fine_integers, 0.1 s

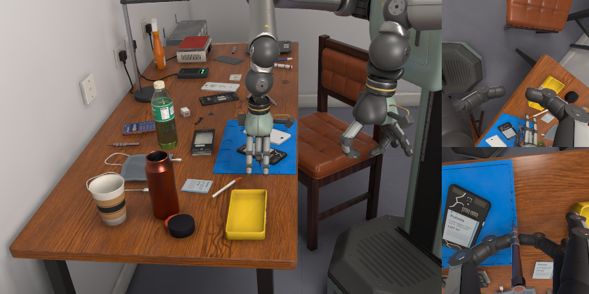R 553 -64 61, 3 -2 -100, 52 85 0, 5, tips 0 -13 129, 23 81 144, 0 10 131, -23 81 144. L 473 287 217, 18 1 -98, 98 -2 18, 26, tips 0 23 129, 23 -102 129, 0 -21 131, -23 -102 129. Base. Camera 1066 996 770, -30 -81 -49, -92 39 -8
55343,-6372,6059,8424,29919,-217,502,0,-1296,12894,2303,8100,14428,0,976,13057,-2303,8101,14428,47326,28740,21697,21483,21084,2073,2612,0,2308,12910,2303,-10236,12906,0,-2074,13113,-2303,-10232,12927,0,0,0

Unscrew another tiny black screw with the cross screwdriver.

55342,-6374,6080,8392,29923,-216,0,0,784,11289,2303,8152,14386,0,-2320,9669,-2303,8152,14387,47320,28741,21700,21481,21089,2071,2654,0,2361,12916,2303,-10206,12906,0,-2085,13104,-2303,-10236,12925,7,1,1
